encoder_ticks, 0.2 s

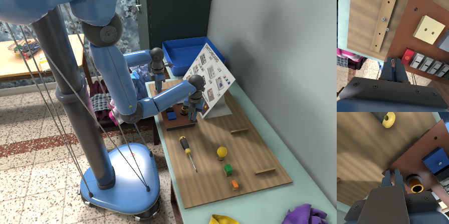R joints -15 1 102 0 -103 139, 429 -126 865, 0 0 -100, -83 56 0, 13. L joints -18 -18 122 0 -103 -151, 306 140 877, 0 0 -100, 19 -98 0, 13. Torso joints 753. Base. Camera 111 -872 1681, 18 70 -69, 97 -24 0
1882,2058,3207,2045,878,3627,13,1840,1838,3437,2050,871,333,13,753,0,0,2048

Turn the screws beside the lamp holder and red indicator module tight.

1882,2057,3207,2045,880,3320,13,1840,1839,3442,2049,865,606,13,753,0,0,2048
